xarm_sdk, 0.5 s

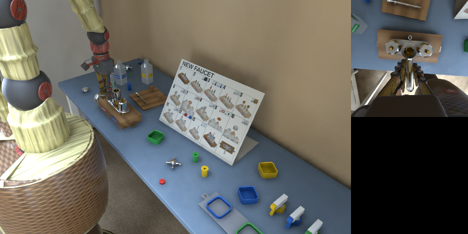R 376 230 128, -1 0 -100, 9 -100 0, 18. Base. Camera -101 -818 809, 52 62 -59, 77 -64 0
arm.set_servo_cartesian([375.9, 230.3, 127.9, 179.8, 0.4, 5.2])
arm.set_gripper_position(114)
base.move(0.0, 0.0, 0.0)

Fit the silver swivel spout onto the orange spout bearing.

arm.set_servo_cartesian([376.4, 230.6, 102.7, 180.0, 0.2, 5.2])
arm.set_gripper_position(62)
